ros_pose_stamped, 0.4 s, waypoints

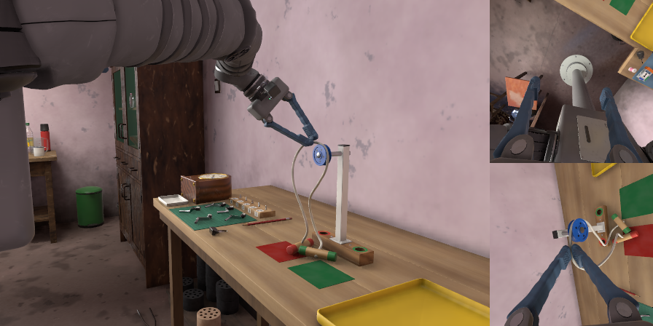R 730 82 285, 62 -38 -68, -70 13 -71, 2. L 296 167 442, 0 0 -100, 9 -100 0, 124. Camera 49 -542 358, 61 78 -14, 79 -61 0
right_pose: {position: {x: 0.7299, y: 0.0820, z: 0.2851}, orientation: {x: -0.547, y: 0.737, z: -0.370, w: 0.148}}
right_gripper: {position: 0.0022}
left_pose: {position: {x: 0.2964, y: 0.1668, z: 0.4415}, orientation: {x: 0.999, y: 0.047, z: 0.000, w: 0.001}}
left_gripper: {position: 0.1240}

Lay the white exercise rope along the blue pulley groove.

right_pose: {position: {x: 0.7296, y: 0.0841, z: 0.2797}, orientation: {x: -0.546, y: 0.737, z: -0.369, w: 0.148}}
right_gripper: {position: 0.0001}
